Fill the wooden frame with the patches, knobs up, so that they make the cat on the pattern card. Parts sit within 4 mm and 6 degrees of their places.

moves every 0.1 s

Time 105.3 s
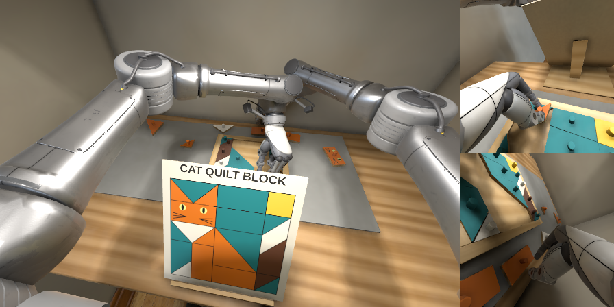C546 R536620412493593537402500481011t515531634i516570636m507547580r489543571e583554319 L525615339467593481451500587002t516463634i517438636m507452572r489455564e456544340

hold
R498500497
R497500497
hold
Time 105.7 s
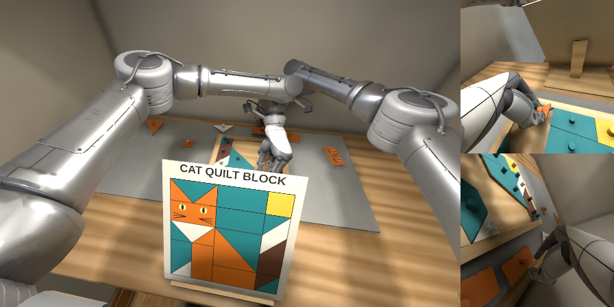C546 R535620412493593537402500481011t515531634i516570636m507547580r489543571e583554319 L525615339467593481451500587002t516463634i517438636m507452572r489455564e457544340

Lm500501501r500500501
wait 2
R499505495 L498505499500499500500
R498512490t500501500i500498500 L497512499499498500500
R499514491t501505500i501495500 L498515499499498500500
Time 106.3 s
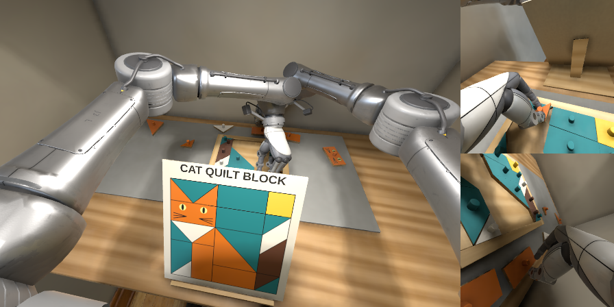C546 R535622411493593537402500481010t515531634i516569636m507547580r489543571e585555318 L525617340468593480450501586001t516463634i517438636m507453573r489455565e456546340

R499512495i501494500 L499514499
R500509497t501505500i501494500 L499511499
R500506498t500500499i500494500 L499508499
Rt500499500i500494500 L498506498
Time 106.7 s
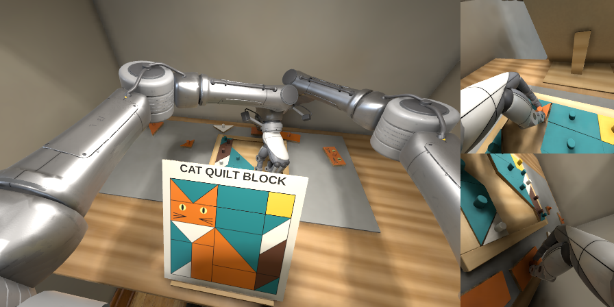C546 R535626410493593537402500481002t516536634i517563636m507547580r489543571e586557318 L525622339468592480449501586001t516463634i517438636m507453573r489455565e456549340

R499501498t500503499i500496498 L497503496
Rt501509498i501494497m500500498r500500498 L497502495
Rt501512497i501494497m500500496r500500497
Rt501510498r500500497 L499502497t500499500i500501500
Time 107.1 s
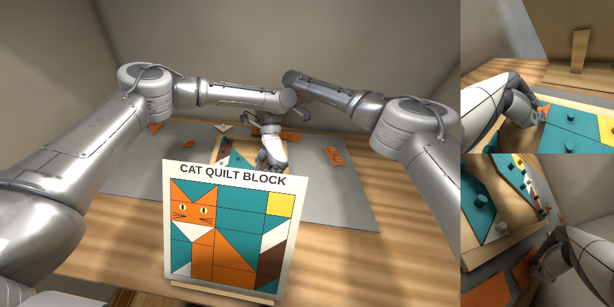C546 R535626410493593537402500481001t516537634i517561635m507547578r489543569e586558318 L524623338468592480449501586001t516463634i517438636m507453573r489455565e455550340

Rt500508498i501492498m500500497r500500497 Lt500501500i500499500
R499495498t500508498m500500497r500500497
R499488498t500508498m500500497r500500497e497491501 L499501499t500501500i500499500
R501479499t500508498m500500497r500501497e499485500 Lt500501500i500499500
